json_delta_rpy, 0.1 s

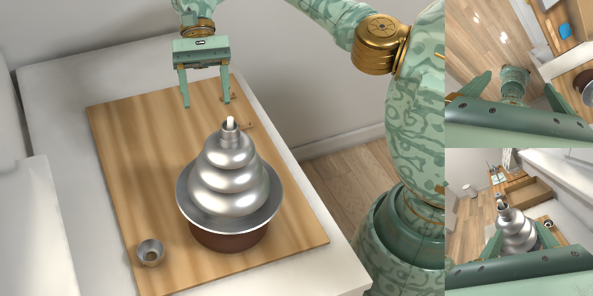R 383 -496 309, 70 48 -53, 56 -83 -1, 66. L 487 38 313, 0 0 -100, 0 -100 0, 110. Base. Camera 1098 -129 1045, -61 -29 -74, -43 90 0

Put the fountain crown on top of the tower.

{"right": {"position": {"x": -5.1, "y": -3.0, "z": 0.1}, "rotation": {"roll": 0.0, "pitch": 0.0, "yaw": -0.7}}, "base": {"forward": 0.0, "left": -0.9, "turn_left": 0.6}}
